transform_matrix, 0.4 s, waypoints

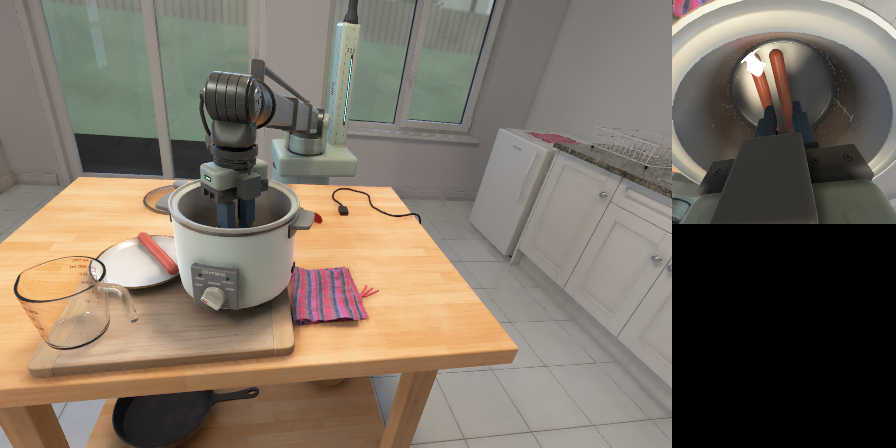R 1000 -322 1026, 0 0 -100, 54 -84 0, 25. Camera 1543 -333 1343, -83 29 -48, 27 96 11
matrix: 0.840 0.543 0.005 1.000 0.543 -0.840 0.002 -0.322 0.005 0.001 -1.000 1.026; gripper: 0.025

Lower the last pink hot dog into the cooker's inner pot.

matrix: 0.840 0.543 0.004 0.982 0.543 -0.840 0.002 -0.348 0.005 0.000 -1.000 1.106; gripper: 0.029
